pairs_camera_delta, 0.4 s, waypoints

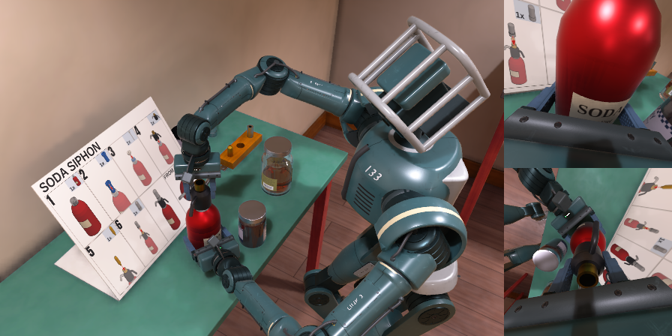R -133 67 1229, 0 75 66, -100 6 -6, 52. L -138 187 1347, -48 -44 75, 87 -33 37, 93. Base. Camera 1914, 0 -75 -66

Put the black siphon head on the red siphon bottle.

R: position x=+0 y=+2 z=+0 rotation rx=+0.1 ry=+17.5 rz=+15.6 grip=+15 | L: position x=+0 y=+0 z=+0 rotation rx=-0.1 ry=-0.5 rz=-0.6 grip=-17 | base forward=-1 left=+0 turn_left=+0.0
